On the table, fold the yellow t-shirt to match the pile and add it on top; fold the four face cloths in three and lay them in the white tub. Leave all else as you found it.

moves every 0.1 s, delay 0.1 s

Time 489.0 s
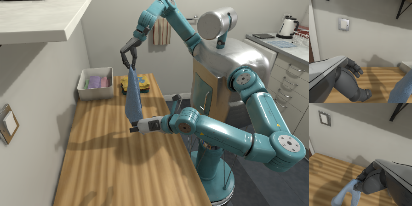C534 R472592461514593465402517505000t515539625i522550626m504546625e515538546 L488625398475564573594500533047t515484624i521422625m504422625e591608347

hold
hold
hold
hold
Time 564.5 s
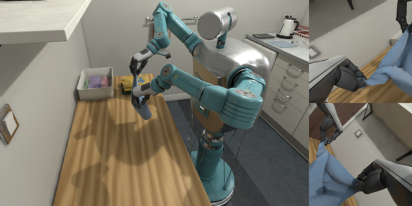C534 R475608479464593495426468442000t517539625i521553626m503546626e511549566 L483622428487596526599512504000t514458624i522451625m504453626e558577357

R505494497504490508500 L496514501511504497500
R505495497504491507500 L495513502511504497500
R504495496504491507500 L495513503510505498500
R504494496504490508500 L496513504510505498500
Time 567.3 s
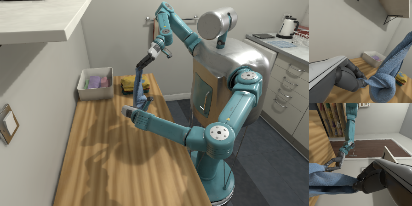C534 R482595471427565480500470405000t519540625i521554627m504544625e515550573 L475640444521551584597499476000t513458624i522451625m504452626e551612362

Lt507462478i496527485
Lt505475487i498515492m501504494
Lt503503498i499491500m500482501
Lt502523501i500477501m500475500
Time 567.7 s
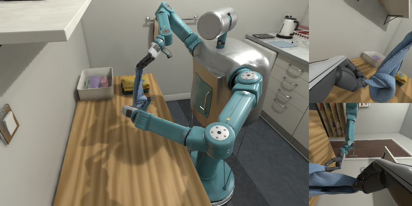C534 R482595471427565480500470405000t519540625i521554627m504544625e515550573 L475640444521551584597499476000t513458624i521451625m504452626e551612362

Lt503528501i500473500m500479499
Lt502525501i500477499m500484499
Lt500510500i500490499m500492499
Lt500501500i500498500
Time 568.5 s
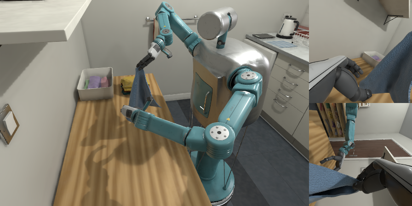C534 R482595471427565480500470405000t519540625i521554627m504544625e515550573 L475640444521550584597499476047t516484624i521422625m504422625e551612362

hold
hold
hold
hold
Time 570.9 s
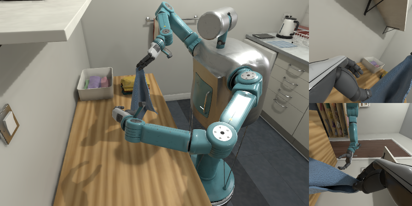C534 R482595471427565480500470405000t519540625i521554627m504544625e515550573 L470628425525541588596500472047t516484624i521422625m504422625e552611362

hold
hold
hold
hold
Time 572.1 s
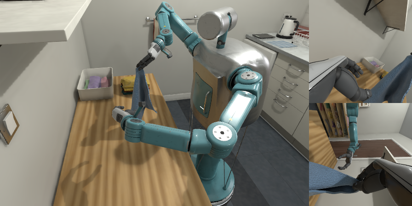C534 R482595471427565480500470405000t519540625i521554627m504544625e515550573 L470628425525541588596500472047t516484624i521422625m504422625e551611362

hold
hold
hold
hold
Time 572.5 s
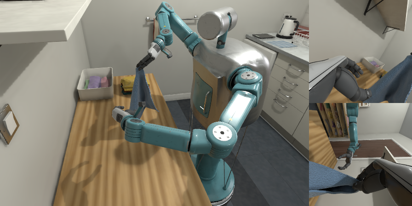C534 R482595471427565480500470405000t519540625i521554627m504544625e515550573 L470628425525541588596500472047t516484624i521422625m504422625e551611362

hold
hold
hold
hold
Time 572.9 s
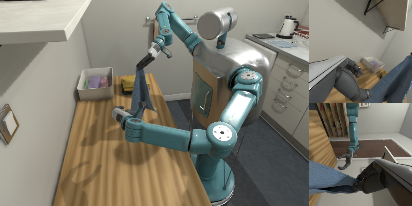C534 R482595471427565480500470405000t519540625i521554627m504544625e515550573 L470628425525541588596500472047t516484624i521422625m504422625e551611362

hold
hold
hold
hold
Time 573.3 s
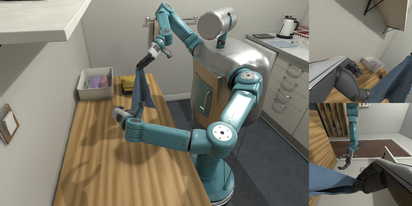C534 R482595471427565480500470405000t519540625i521554627m504544625e515550573 L470628425525541588596500472047t516484624i521422625m504422625e551611362

hold
hold
hold
hold
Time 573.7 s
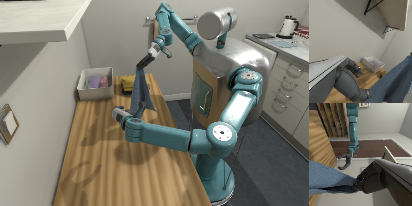C534 R482595471427565480500470405000t519540625i521554627m504544625e515550573 L470628425525541588596500472047t516484624i521422625m504422625e551611362

hold
hold
hold
hold
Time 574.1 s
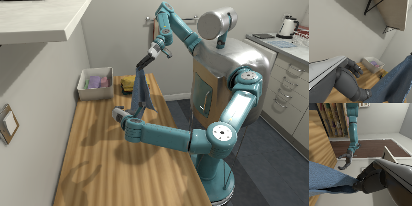C534 R482595471427565480500470405000t519540625i521554627m504544625e515550573 L470628425525541588596500472047t516484624i521422625m504422625e551611362

hold
hold
hold
hold
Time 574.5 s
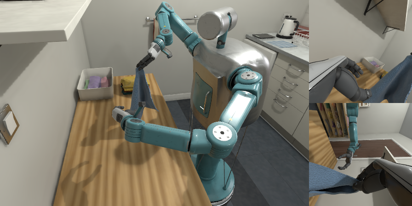C534 R482595471427565480500470405000t519540625i521554627m504544625e515550573 L470628425525541588596500472047t516484624i521422625m504422625e551611362

hold
hold
hold
hold
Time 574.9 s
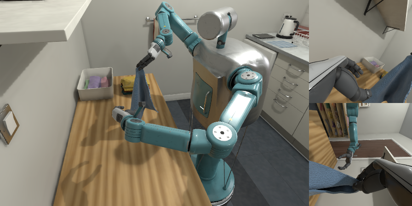C534 R482595471427565480500470405000t519540625i521554627m504544625e515550573 L470628425525541588596500472047t516484624i521422625m504422625e551611362

hold
hold
hold
hold
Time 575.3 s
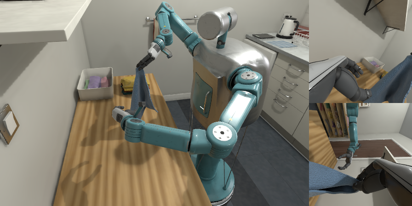C534 R482595471427565480500470405000t519540625i521554627m504544625e515550573 L470628425525541588596500472047t516484624i521422625m504422625e551611362

hold
hold
hold
hold
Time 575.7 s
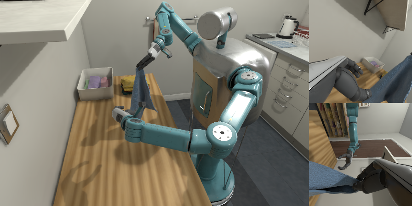C534 R482595471427565480500470405000t519540625i521554627m504544625e515550573 L470628425525541588596500472047t516484624i521422625m504422625e551611362

hold
hold
hold
hold
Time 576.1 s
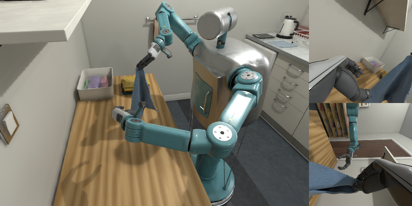C534 R482595471427565480500470405000t519540625i521554627m504544625e515550573 L470628425525541588596500472047t516484624i521422625m504422625e551611362

hold
hold
hold
hold
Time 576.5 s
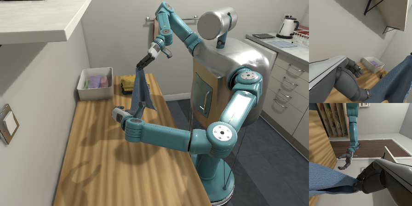C534 R482595471427565480500470405000t519540625i521554627m504544625e515550573 L470628425525541588596500472047t516484624i521422625m504422625e551611362

hold
hold
hold
hold
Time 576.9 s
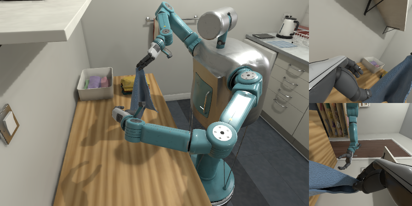C534 R482595471427565480500470405000t519540625i521554627m504544625e515550573 L470628425525541588596500472047t516484624i521422625m504422625e551611362

hold
hold
hold
hold
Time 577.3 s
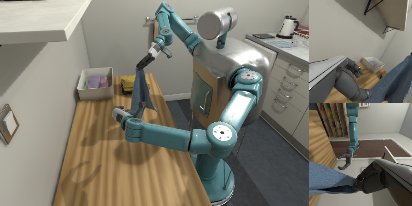C534 R482595471427565480500470405000t519540625i521554627m504544625e515550573 L470628425525541588596500472047t516484624i521422625m504422625e551611362

hold
hold
hold
hold
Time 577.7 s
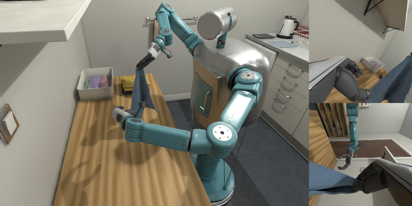C534 R482595471427565480500470405000t519540625i521554627m504544625e515550573 L470628425525541588596500472047t516484624i521422625m504422625e551611362

hold
hold
hold
hold
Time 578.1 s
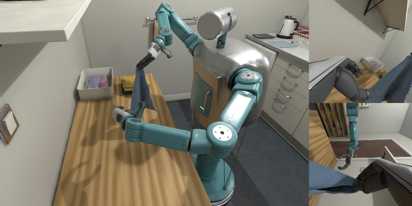C534 R482595471427565480500470405000t519540625i521554627m504544625e515550573 L470628425525541588596500472047t516484624i521422625m504422625e551611362

hold
hold
hold
hold
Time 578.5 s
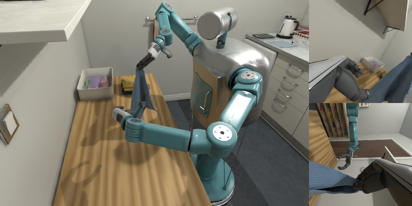C534 R482595471427565480500470405000t519540625i521554627m504544625e515550573 L470628425525541588596500472047t516484624i521422625m504422625e551611362

hold
hold
hold
Le500507502
Le500515505
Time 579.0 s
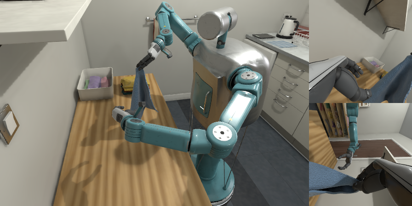C534 R482595471427565480500470405000t519540625i521554627m504544625e515550573 L470628425525541588596500472047t516484624i521422625m504422625e551611362

Le500519507
Le499520508
Le499520509
Le498520511
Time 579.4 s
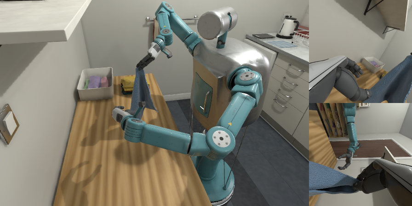C534 R482595471427565480500470405000t519540625i521554627m504544625e515550573 L470628425525541588596500472047t516484624i521422625m504422625e551618364

Le497520513
Le496520515
Le496520516
L500500500500498500500e499516512
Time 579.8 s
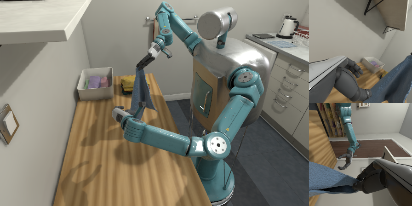C534 R482595471427565480500470405000t519540625i521554627m504544625e515550573 L470628425525541588596500472047t516484624i521422625m504422625e551627370

L501500501499496500500e504511504
L502500501498493501500e511508497
L503501500497490501500
L505502501497488501500
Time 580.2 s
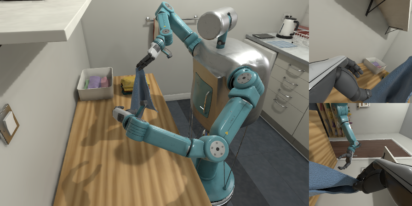C534 R482595471427565480500470405000t519540625i521554627m504544625e515550573 L470628425519542588598500478047t516484624i521422625m504422625e552632372

L506503502497487501500
L506504502497488501500
L507504503497488501500
L508505503498488501500
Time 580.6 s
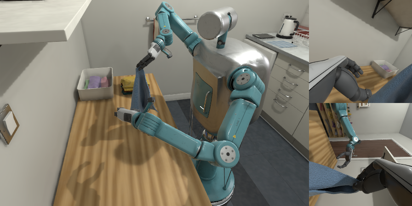C534 R482595471427565480500470405000t519540625i521554627m504544625e515550573 L472629426503547588600501496047t516484624i521422625m504422625e561634367

L509506504498488501500
L509506504497488501500
L510506505497488501500
L511507505498488501500
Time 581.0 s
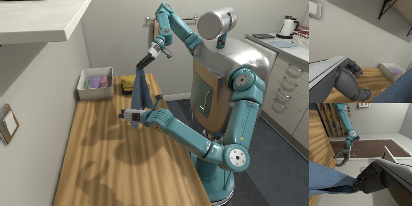C534 R482595471427565480500470405000t519540625i521554627m504544625e515550573 L475632427486550585599503515047t516484624i521422625m504422625e569636364

L512508506500488501500
L516509509502488502500
L521512513504489502500
L526515516505489503500
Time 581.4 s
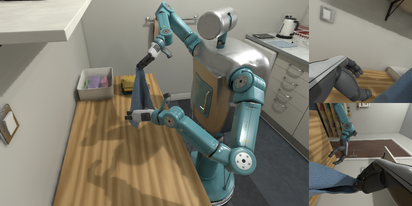C534 R482595471427565480500470405000t519540625i521554627m504544625e515550573 L480635430470550581595505532047t516484624i521422625m504422625e576641365

L528516518505489503500
L526515518505490502500
L523513517506493500500
L520511515507496497500
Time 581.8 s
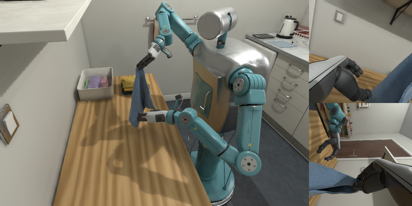C534 R482595471427565480500470405000t519540625i521554627m504544625e515550573 L491641437455543579588505547047t516484624i521422625m504422625e590654376

L519509513508500494500
L517508513509503492500
L516508512509504491500
L515508512509504491500
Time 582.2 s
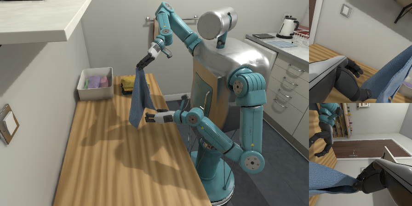C534 R482595471427565480500470405000t519540625i521554627m504544625e515550573 L499645443457537582587493549047t516484624i521422625m504422625e598658382

L512507512509504492500
L508507512509503492500
L503507511508503493500
L499506512505502495500
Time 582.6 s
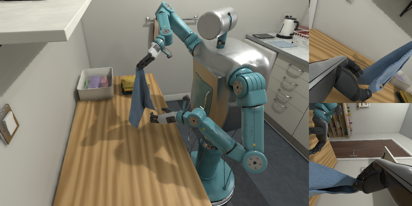C534 R482595471427565480500470405000t519540625i521554627m504544625e515550573 L505648449465530589587476542047t516484624i521422625m504422625e600658382

L495505514502501498500e490506508
L492505515
L492504515
L493504514
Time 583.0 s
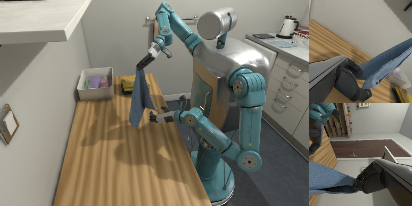C534 R482595471427565480500470405000t519540625i521554627m504544625e515550573 L503650454468527591587470539047t516484624i521422625m504422625e597661386

L494504514
L495504513
L496504512
L497502509
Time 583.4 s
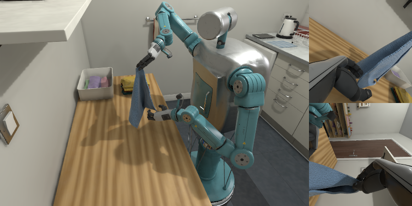C534 R482595471427565480500470405000t519540625i521554627m504544625e515550573 L500652461468527591587470539047t516484624i521422625m504422625e594664392

L498502507
hold
hold
L500500500t499499500
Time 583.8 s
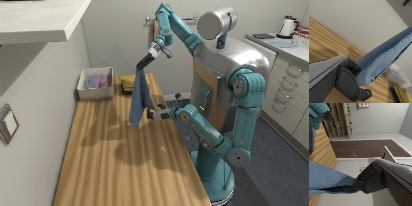C534 R482595471427565480500470405000t519540625i521554627m504544625e515550573 L499653464468527591587470539047t516484624i521422625m504422625e593665395

L500498499t499494500i500505500m500505500
L499497499
L499496498t500495500i500505500
L500496498t500496500i500505500m500504500
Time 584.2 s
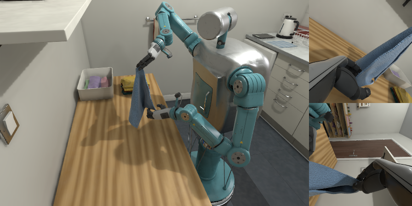C534 R482595471427565480500470405000t519540625i521554627m504544625e515550573 L499652463468527591587470539038t515479624i521426625m504426625e592665395

Lt500496500i500505500m500504500
L500499499t500496500i500505500m500504500
Lt500496500i500505500m500504500
Lt500495500i500505500m500504500
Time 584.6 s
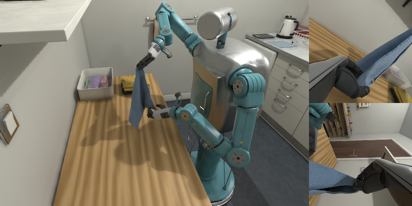C534 R482595471427565480500470405000t519540625i521554627m504544625e515550573 L499651463468527591587470539028t515475625i521432625m504431625e592665395

Lt500495500i500505500m500504500
Lt500495500i500505500m500504500
Lt500495500i500505500m500504500
Lt500495500i500505500m500504500
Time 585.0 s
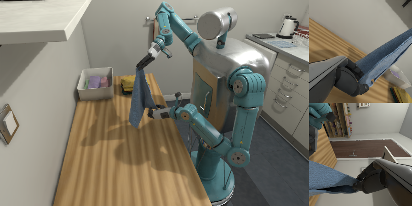C534 R482595471427565480500470405000t519540625i521554627m504544625e515550573 L499651463468527591587470539017t515469625i521438626m504436625e592665395

Lt500495500i500506500m500504500
Lt500495500i500506500m500504500
Lt500495500i500506500m500505500
Lt500495499i500506499m500505500
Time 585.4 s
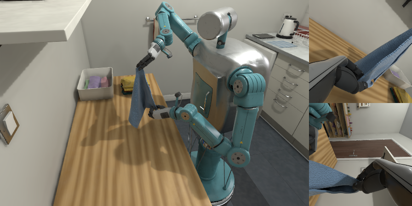C534 R482595471427565480500470405000t519540625i521554627m504544625e515550573 L499651463468527591587470539005t515463625i521445626m504441625e592665395

Lt500494500i500507499m500505500
Li500507498m500505500
Lt500498499m500505500
Li500503499m500506499
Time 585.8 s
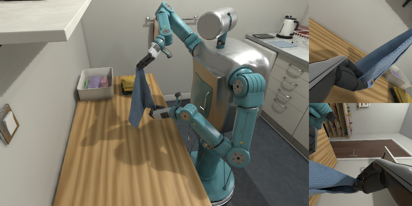C534 R482595471427565480500470405000t519540625i521554627m504544625e515550573 L499651463468527591587470539001t515463626i521447626m504445626e592665395

Lm500507499
Lt500488497i499506498m501503499
Lt502472490i498516493m501506496
Lt505459480i497524487m501510493
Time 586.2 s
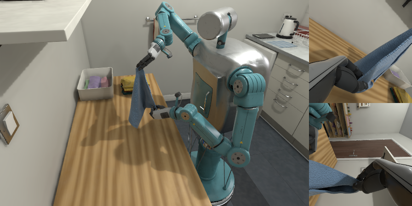C534 R482595471427565480500470405000t519540625i521554627m504544625e515550573 L499651463468527591587470539000t515464626i521449626m504449626e592665395

Lt506456475i497528484m501514491
Lt506456475
hold
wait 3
R498502503500502499500 L499500497497501500500
